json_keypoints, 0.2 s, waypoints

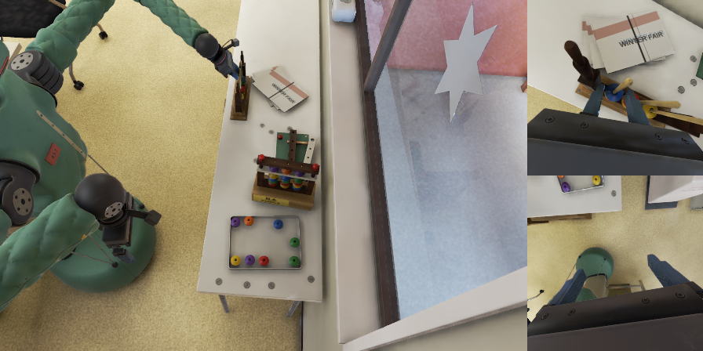R 470 -402 385, 0 0 -100, 0 -100 0, 110. L 772 388 93, 58 4 -82, 8 -100 0, 38. Base. Camera 731 -736 1221, 7 49 -87, 99 -10 3
{"right": {"points": [470.7, -401.9, 504.9, 470.4, -336.8, 385.0, 470.5, -466.8, 384.9]}, "left": {"points": [702.7, 383.1, 190.6, 774.0, 359.7, 92.6, 769.5, 417.2, 92.5]}, "base": [0.0, 0.0, 0.000]}

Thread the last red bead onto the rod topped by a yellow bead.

{"right": {"points": [470.4, -402.0, 505.1, 470.0, -336.8, 385.2, 470.1, -466.8, 384.9]}, "left": {"points": [675.4, 376.8, 200.9, 746.6, 353.4, 102.8, 742.0, 411.0, 102.8]}, "base": [0.1, 0.0, 0.000]}
